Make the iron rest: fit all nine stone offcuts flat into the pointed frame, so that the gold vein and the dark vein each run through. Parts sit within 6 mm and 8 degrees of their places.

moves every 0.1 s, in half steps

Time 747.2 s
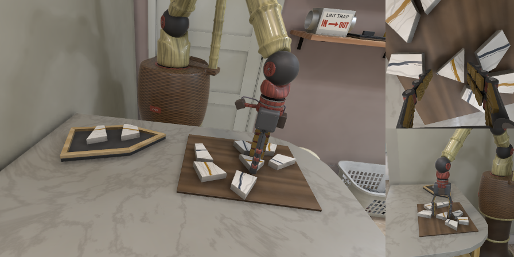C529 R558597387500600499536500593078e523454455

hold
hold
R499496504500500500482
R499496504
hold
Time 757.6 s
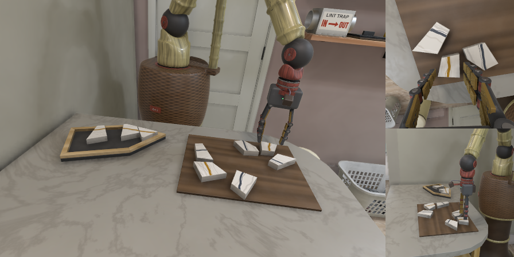C529 R577591414500600501403500522062e532446471

hold
hold
hold
R501506504
R501514506498500500500
R501522506
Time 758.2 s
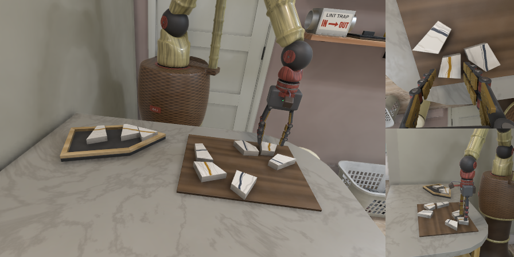C529 R578593414501600500402500521062e533447470

R501522504
R498520502
R496512503
R498504502
hold
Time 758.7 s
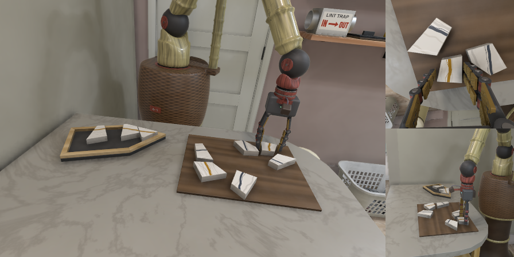C529 R578598414500600500402500521062e534450469

hold
R498496502500500500488
R498496502
hold
hold
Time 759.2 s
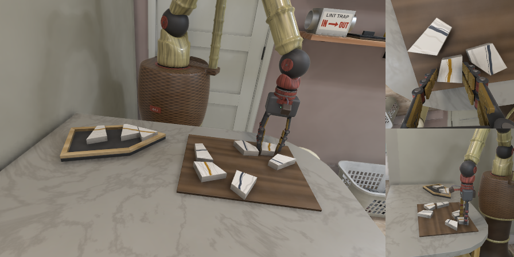C529 R578598414500600500402500521055e534450469

hold
hold
hold
R498496502500500500494
hold
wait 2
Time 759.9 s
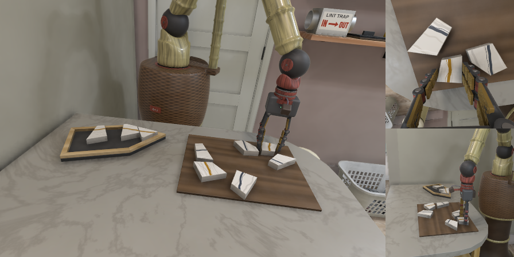C529 R578598414500600500402500521054e534450469

hold
hold
hold
R498488502
R498478502
R500462502
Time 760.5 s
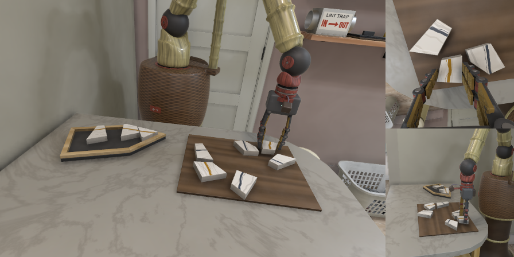C529 R578595414500600500402500521054e534449469

R497454505
R481458505498506500500
R460468505498512500500
R430474506500516500500
R406474508502518500500
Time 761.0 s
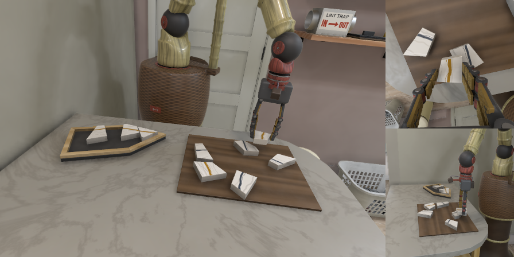C529 R567587415501600499405501530054e527441473

R394476510500520500500
R394478510500520502500
R396484510500520502500
R396486510500522502500
R394488510500522502500
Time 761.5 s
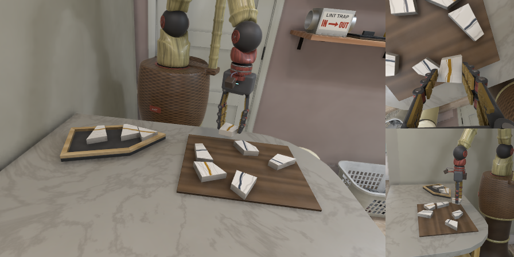C529 R538583417501600499413502548054e511432476

R392490510500520502500
R392492508500520502500
R394492508500522502500
R394494510500522502500
R394496510498520502500
